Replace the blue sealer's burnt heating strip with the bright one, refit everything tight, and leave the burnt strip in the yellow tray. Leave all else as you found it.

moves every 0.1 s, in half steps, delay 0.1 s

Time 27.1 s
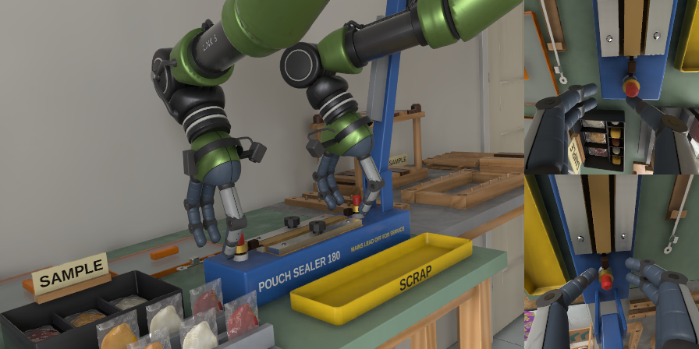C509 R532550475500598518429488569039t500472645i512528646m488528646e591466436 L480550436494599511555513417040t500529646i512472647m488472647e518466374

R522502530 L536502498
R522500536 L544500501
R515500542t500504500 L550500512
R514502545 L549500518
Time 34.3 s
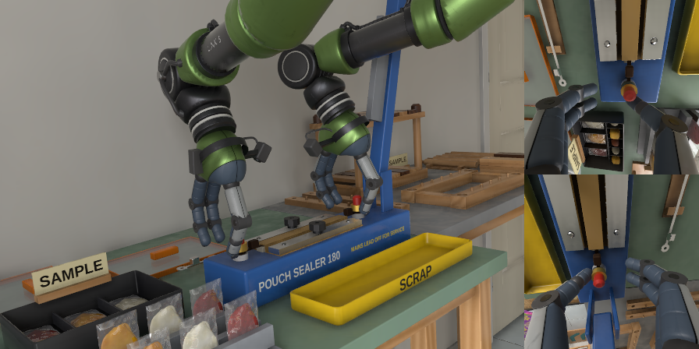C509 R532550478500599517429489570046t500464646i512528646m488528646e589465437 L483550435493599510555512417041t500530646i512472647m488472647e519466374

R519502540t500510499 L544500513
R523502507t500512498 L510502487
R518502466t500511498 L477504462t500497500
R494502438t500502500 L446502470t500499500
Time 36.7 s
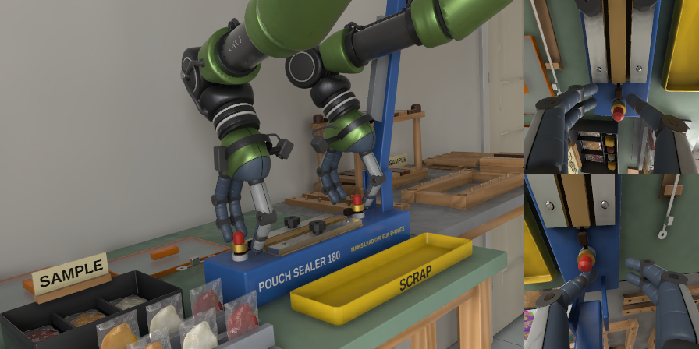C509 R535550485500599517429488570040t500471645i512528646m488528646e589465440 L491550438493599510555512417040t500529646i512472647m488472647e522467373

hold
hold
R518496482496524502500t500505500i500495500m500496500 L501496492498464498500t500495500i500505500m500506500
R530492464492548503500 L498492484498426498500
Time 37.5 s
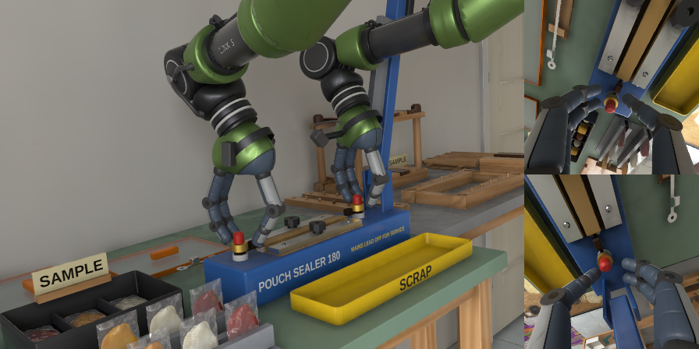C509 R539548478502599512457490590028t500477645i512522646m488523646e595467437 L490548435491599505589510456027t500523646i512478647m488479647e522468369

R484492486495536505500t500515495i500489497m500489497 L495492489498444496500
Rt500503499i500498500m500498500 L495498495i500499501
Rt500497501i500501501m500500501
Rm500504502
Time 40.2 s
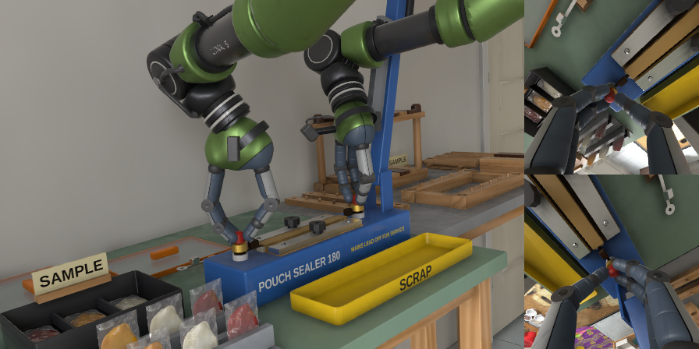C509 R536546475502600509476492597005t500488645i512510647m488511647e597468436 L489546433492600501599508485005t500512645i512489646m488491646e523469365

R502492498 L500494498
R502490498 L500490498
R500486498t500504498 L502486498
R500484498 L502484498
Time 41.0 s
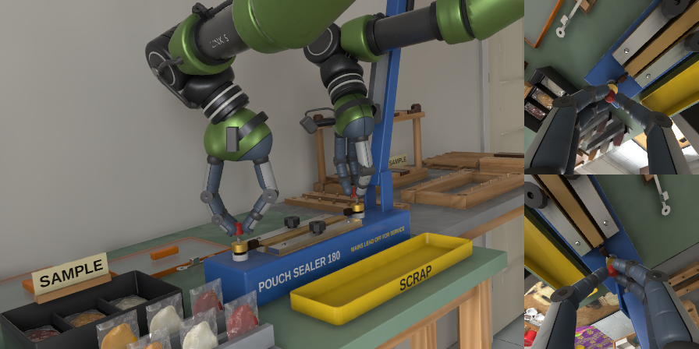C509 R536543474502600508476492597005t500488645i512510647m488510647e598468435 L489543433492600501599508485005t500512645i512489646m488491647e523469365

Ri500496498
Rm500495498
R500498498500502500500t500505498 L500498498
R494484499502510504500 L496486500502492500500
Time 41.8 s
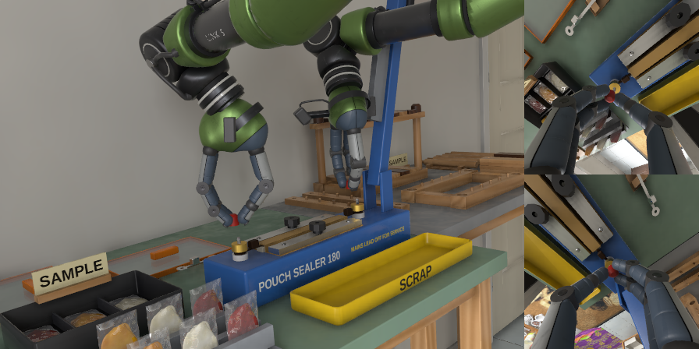C509 R533539475501600510489490599005t500488645i512509647m488510647e598468435 L487540434492600500600508497005t500512645i512489646m488491647e523469364

R421502514496596499500 L449510524500414500500
R431506516498602500500 L445512527500408500500
R444510521500604502500 L445510529500406500500
R455512524500604502500 L447510527502404502500
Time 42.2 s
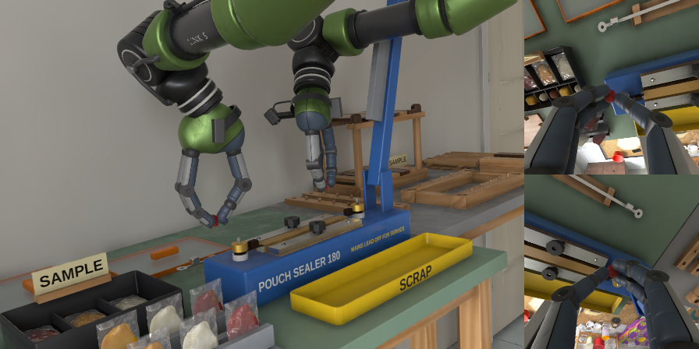C509 R521540477507600506538492592005t500488646i512509647m488510647e592466439 L479541438493600496591508540005t500512645i512489646m488491647e520468366

R463514527500604502500 L447510527502404502500
R465516528500602502500 L445512525502404502500
R465520528500600502500 L447518527500408502500
R467542526500592502500 L454548522500424500500
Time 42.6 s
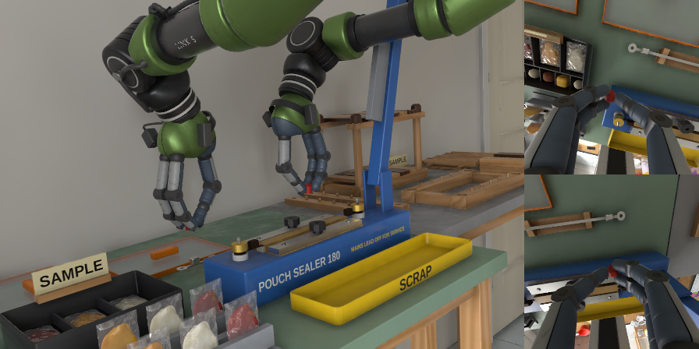C509 R515542481509600502581492558005t500488646i512509647m488510647e591465440 L471542442495600493559508580005t500512645i512489646m488491647e518468367

R472570522500578502500 L468582516500444500500
R481596512500552502500 L481604508502466500500
R491610507 L492606503
R498602500 L498590500
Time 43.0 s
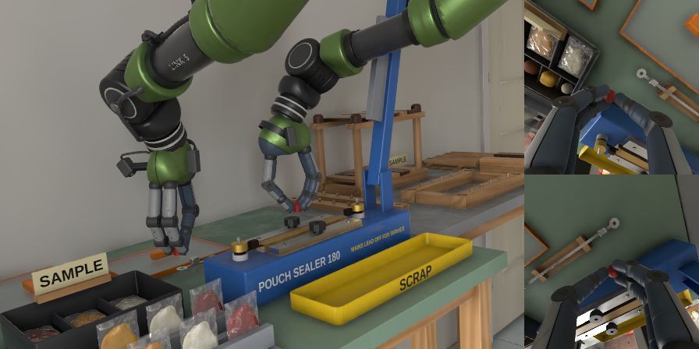C509 R511550484509600498597492525005t500488646i512509647m488510647e588464442 L466552444498600492534508594005t500512645i512489646m488491647e514466371

R502584500 L502570498
R504558498 L502548498
R504538498502500500500 L502532498
hold
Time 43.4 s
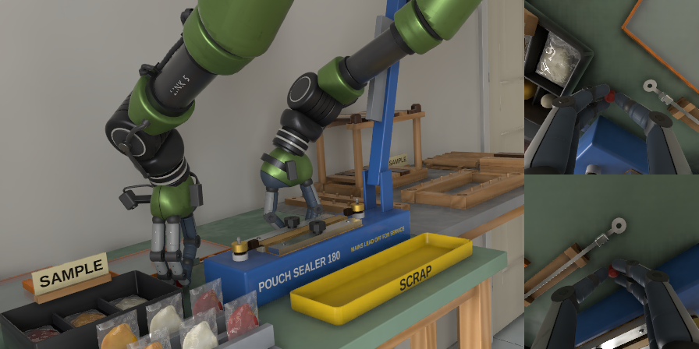C509 R510565485508600497598492520005t500488646i512509647m488510647e581460447 L465565445498600493531508595005t500512645i512489646m488491647e510463376

hold
R502506500
hold
hold
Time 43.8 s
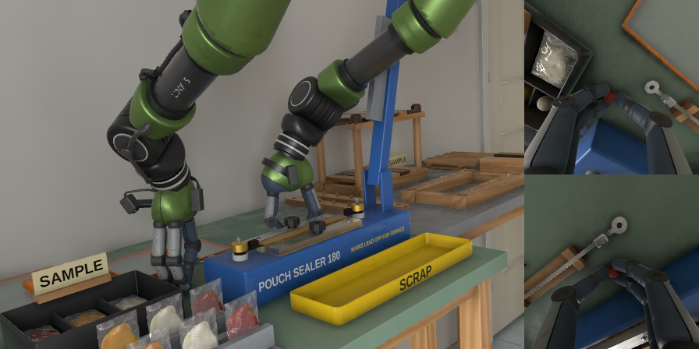C509 R511566485508600498598492520005t500488645i512510647m488510647e579458448 L465566445498600493531507595005t500512645i512489646m488491647e508462377

hold
Rt500504498i500497499m500496498 Lt500497499i500503499m500503499
Rt500501500i500499500m500499500 Lt500499500i500501500m500501500
Rt500499500i500501500m500501500 Lt500501500i500499500m500499500
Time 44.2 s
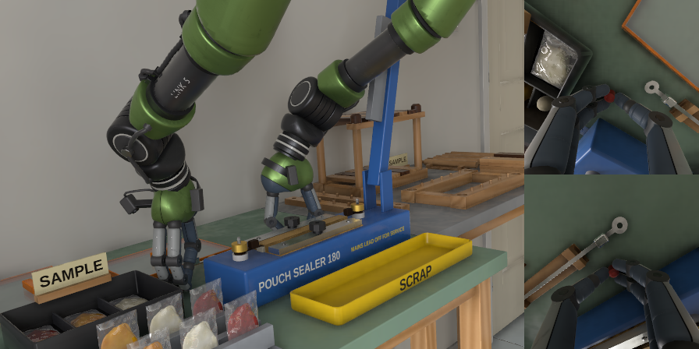C509 R510566485508600498598492520005t500489645i512510647m488511647e579458448 L465566445498600493531507595005t500512645i512489647m488491647e508462377

Rt500497500i500502500m500502500 Lt500503500i500498500m500498500
Rt500496500i500503499m500503499 Lt500504500i500497499m500497499
Rt500494501i500504500m500504500 Lt500506501i500496500m500496500
Rt500486501i500512500m500512500 Lt500513501i500489500m500487500
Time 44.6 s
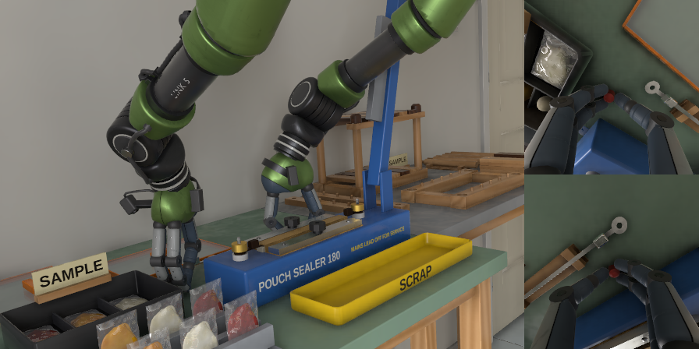C509 R511566485509600498598492520008t500488644i512513647m488513647e579458448 L465566444498600493531507595009t500512644i512486646m488488647e508462377

Rt500484501m500511500 Lt500515501m500488500
Rt500484501i500507500m500507500 Lt500516501i500494500m500492500
Rt500487501 Lt500513501
R500500498m500499500 L502502500t500510501
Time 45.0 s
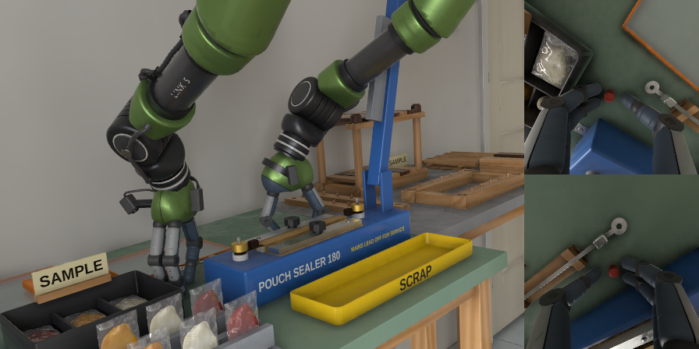C509 R511566485508600498598492520028t500477644i512522647m488523647e579458448 L465566444498600493531507595028t500523644i512477647m488477647e508462377

R500480498 L502484500
R500454498t500495502 L502458500t500505502
R500414500500500500500t500502501 L502422500t500500501
R506384497500496500500t500507500 L504394498500502502500t500494500
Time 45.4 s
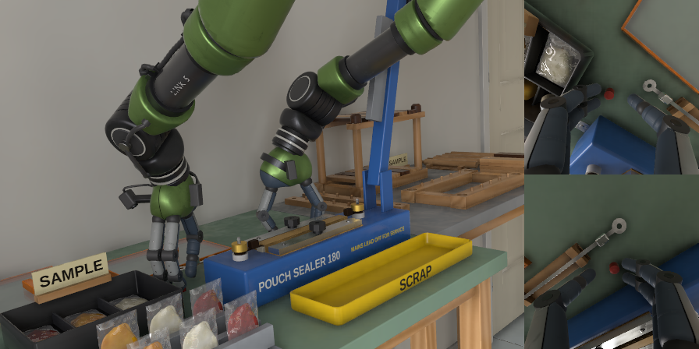C509 R510562485509600498598492520037t500468646i512523647m488522647e581460447 L465563445498600493531507595038t500532646i512477647m488477647e510463376

R513376490500478500500 L511382493500514502500t500492500
R522390485500454500500t500505500 L521386487500532500500
R530424478500428502500t500503500 L534418482500556500500
R535456476498410502500 L545452476500576498500
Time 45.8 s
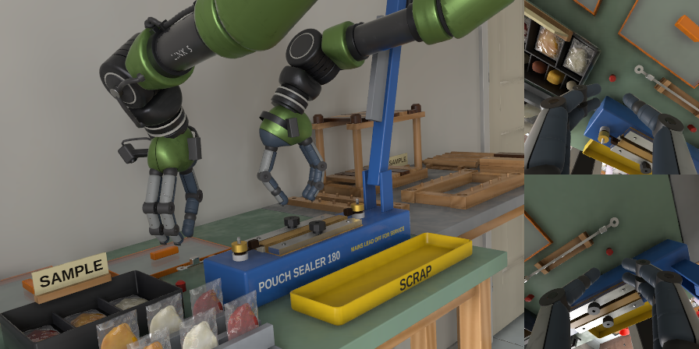C509 R512544483508600500594492533030t500475646i512523647m488522647e590465440 L467545444497600494540507592031t500525646i512477647m488477647e516467368

R537478471496398502500 L553482473500590498500
R539488471496394500500 L557494471501598496500
R543492469496392500500 L559496471501600496500
R549494470496392500500 L561498470501600496500
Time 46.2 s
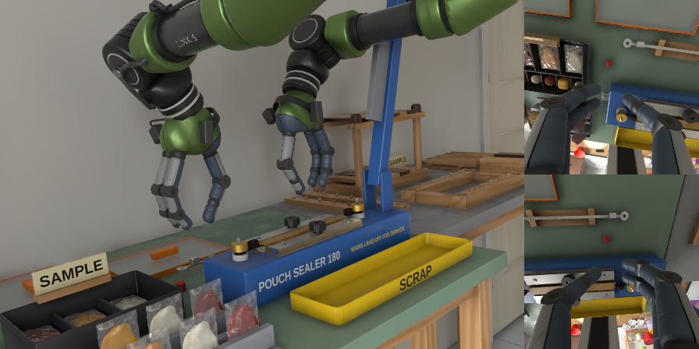C509 R517540480507600503565494576029t500476646i512523647m488522647e592466439 L474541440495600496577507564030t500524646i512477647m488477647e519468366

R563498474496392500500 L561498470501600496500
R576506481498392502500 L559502471500598496500
R585518486502398504500 L555512473500592496500
R583532488504406503500 L547528476500580496500
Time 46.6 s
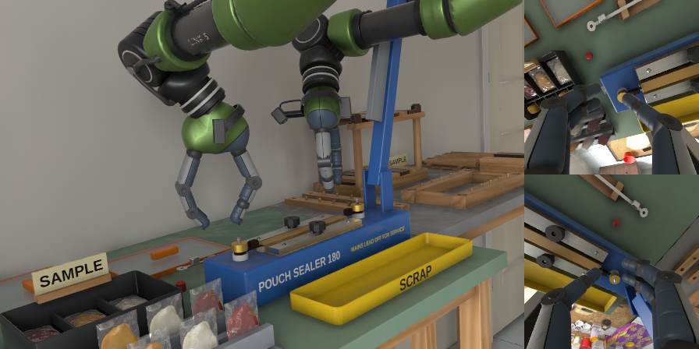C509 R527540476503600505513494599029t500476646i512523647m488522647e594466439 L483541436495600500599505516030t500524646i512477647m488477647e520468365

R561552490500434500500 L534546482500556496500
R534562496495462495500 L519556490
R514552498493484493500 L507548495
R502532500
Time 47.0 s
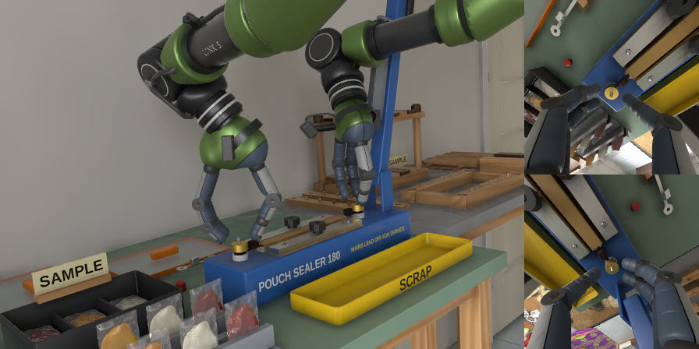C509 R536547475501600506478495597029t500477646i512523647m488522647e597468437 L489547433497600501599503486030t500524646i512477647m488477647e521468367

R502516500
hold
hold
hold
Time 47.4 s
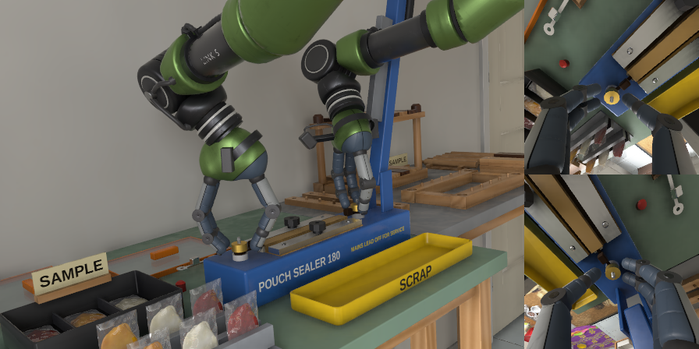C509 R536550475503600504476497597029t500477646i512523647m488522647e594466439 L488550433497600501599503485030t500524646i512477647m488477647e520468368

hold
hold
hold
L504500501
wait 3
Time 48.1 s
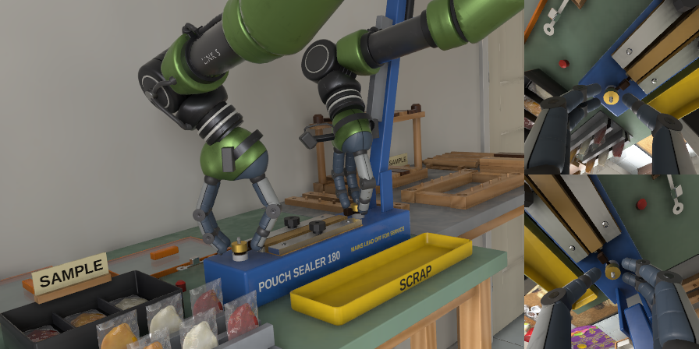C509 R536550475503600504476497597029t500477646i512523647m488522647e594467439 L489550433497600501599503485030t500524646i512477647m488477647e520468368

hold
Rt500506500i500494500m500494500 Lt500494500i500505500m500506500
hold
Rt500506500m500494500 Lt500494500i500505500
Rt500506500i500494500m500494500 Lt500494500i500505500m500506500
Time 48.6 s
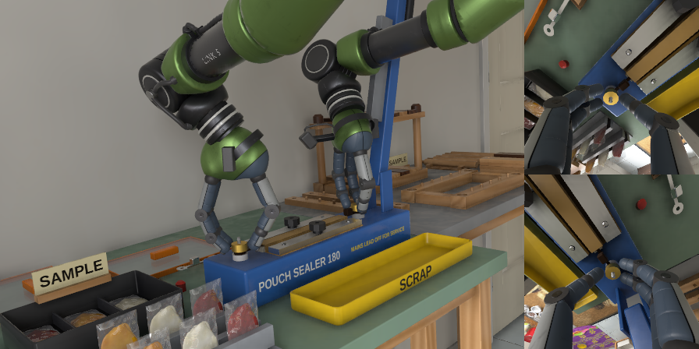C509 R536550475503600504476497597020t500481646i512518647m488518647e594467439 L489549433497600501599503485021t500519646i512481647m488481647e520468368

Rt500506500i500494500m500494500 Lt500494500i500505500m500506500
Rt500503500i500494500m500497500 L502502500t500499500i500505500m500506500
Rt500500499i500497499m500499499 Lt500500499i500505500m500501500
Rt500507497i500496498m500494497 Lt500496499i500501500m500503499
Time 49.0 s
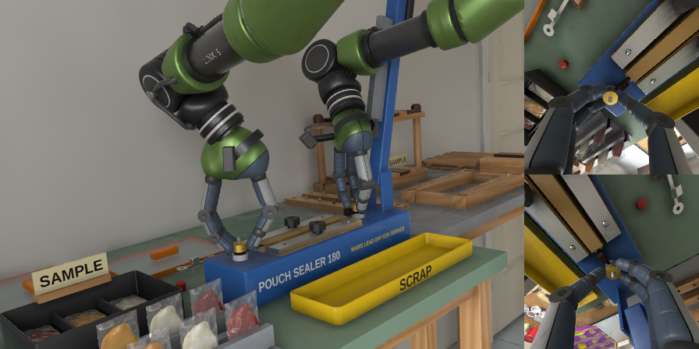C509 R536549475503600504476497597013t500484646i512514647m488515648e594467439 L489549433497600501599503485015t500517647i512485647m488485648e520468368

Rt500513495i500493497m500490496 Lt500490497i500504499m500506498
Lt500485494i500507496m500510496
Rt500511496 Lt500482493i500511496m500513495
Ri500493497 Lt500486494i500509496m500511496
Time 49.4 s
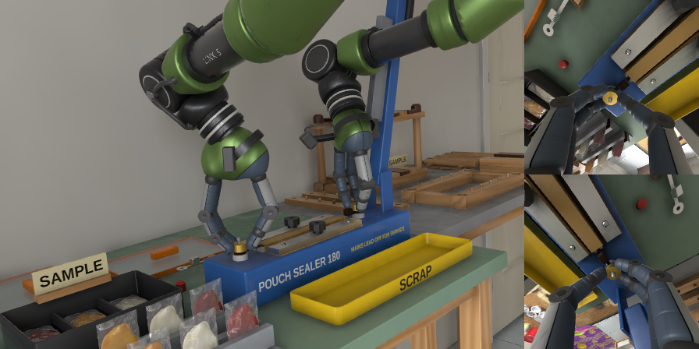C509 R536550475503600504476497597011t500486645i512513647m488514647e594467439 L489550433497600501599503485012t500515646i512486646m488486647e520468368

Lt500485494i500510496m500511496
R502498500 L500498500
L500496500
R502496500 L500494500
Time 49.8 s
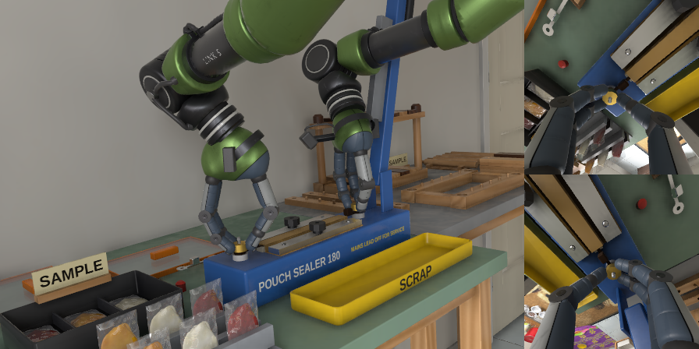C509 R536549475503600504476497597011t500486645i512513646m488514647e594467439 L489550433497600501599503485011t500515646i512487646m488487647e520468368

R502494500 L500492500
R502492500 L500490500
R502488500 L502484500
R502484500 L502476500
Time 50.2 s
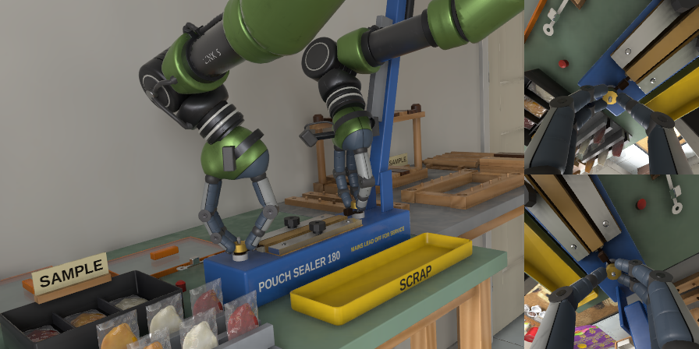C509 R536548475503600504476497597011t500486645i512513646m488514647e595467438 L489549433497600500599503485011t500515646i512487646m488487647e521468367

R502478500 L502472500
R500476500 L502474500
R500478500 L502478500t500494498i500504499m500507497
Lm500504499
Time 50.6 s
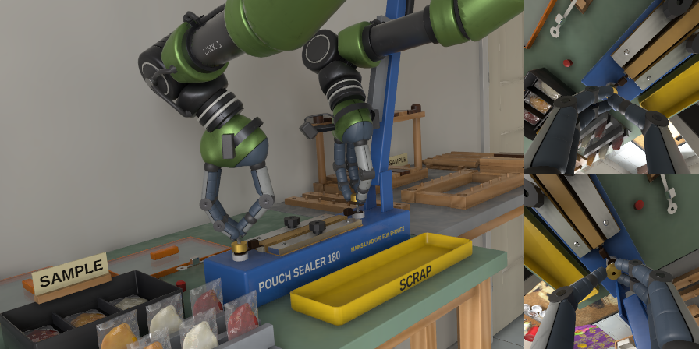C509 R536545475503600504476497597011t500486645i512513646m488514647e596467438 L489545433497600501599503485000t500503641i512494643m488495644e521468367

Lt500496499i500503500
Lt500503504i500499503m500500503
Li500500503
Lt500502503i500501502m500502501
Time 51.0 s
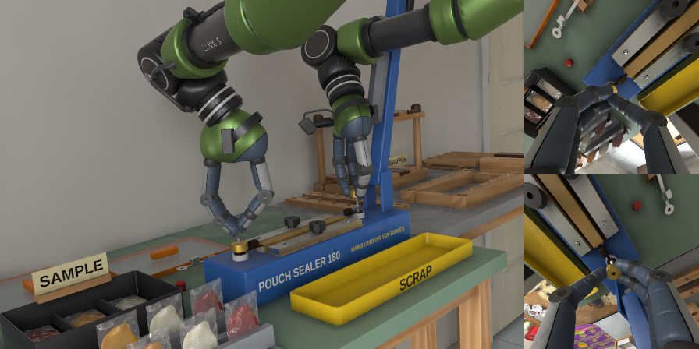C509 R536544475503600504477497597011t500486645i512513646m488514647e596467437 L489544433497600501599503485000t500504644i512493646m488494646e521468366

Lt500499500i500501500m500502499
Lt500494497i500505497m500506497
Lt500498498i500502498m500502498
Lt500508500i500493500m500492500
Lt500517501i500484501m500484501
Lt500518501i500483501m500483501
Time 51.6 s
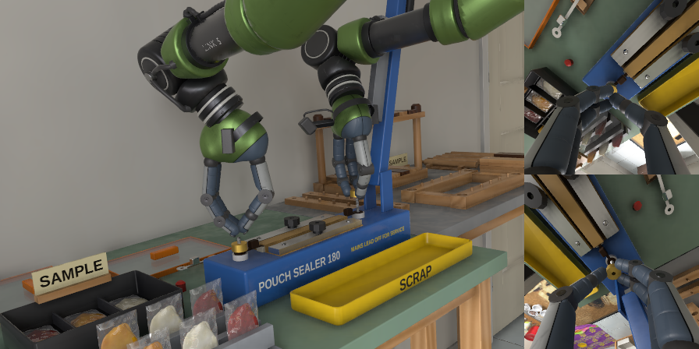C509 R536544475503600504476497597011t500486645i512513646m488514647e596467437 L489544433497600501599503485000t500508644i512492646m488493646e521468366

Lt500513501
Li500494500
hold
hold
hold
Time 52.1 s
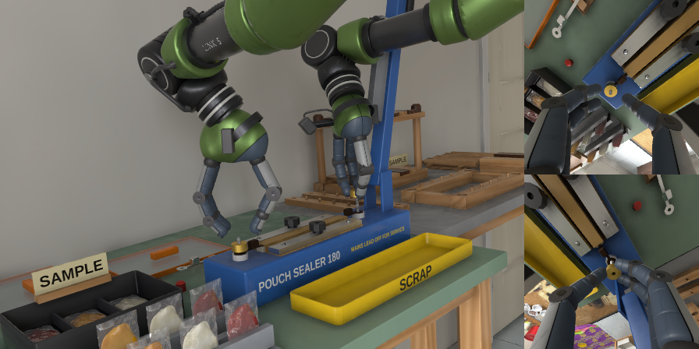C509 R536544475503600504476497597011t500486645i512513646m488514647e596467437 L489544433497600501599503485029t500523645i512478646m488478647e521468366

L502514498
L500524498
L500536498
L500538498
hold
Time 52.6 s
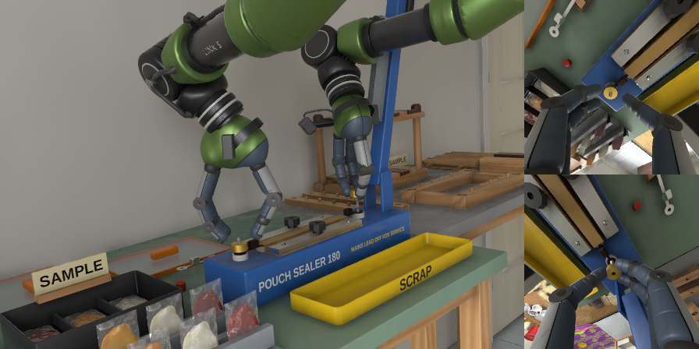C509 R536544475503600504476497597011t500486645i512513646m488514647e596467437 L489546433497600501599503485029t500523646i512478646m488478647e521468367

L500516498
hold
hold
L502502500
